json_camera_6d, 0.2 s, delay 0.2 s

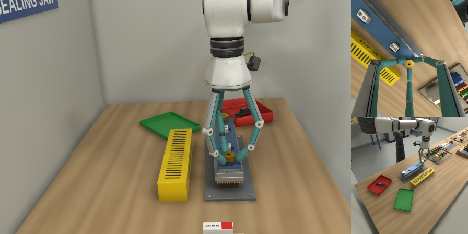R 106 77 746, 7 93 36, 23 34 -91, 22, tips 0 -18 199, 15 8 199, -15 9 199. Base. Camera 429, -7 -93 -36
{"arm": {"position": [0.106, 0.077, 0.746], "rotation": [0.972, -0.141, 0.188, 0.226, 0.336, -0.914], "gripper": 0.022, "thumb": [0.000, -0.018, 0.199], "index": [0.015, 0.008, 0.199], "middle": [-0.015, 0.009, 0.199]}, "base": [0.000, 0.000, 0.000]}

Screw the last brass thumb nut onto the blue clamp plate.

{"arm": {"position": [0.106, 0.077, 0.745], "rotation": [0.625, 0.244, -0.741, -0.778, 0.273, -0.566], "gripper": 0.007, "thumb": [0.000, -0.008, 0.196], "index": [0.001, 0.001, 0.193], "middle": [-0.002, 0.000, 0.193]}, "base": [0.000, 0.000, 0.000]}
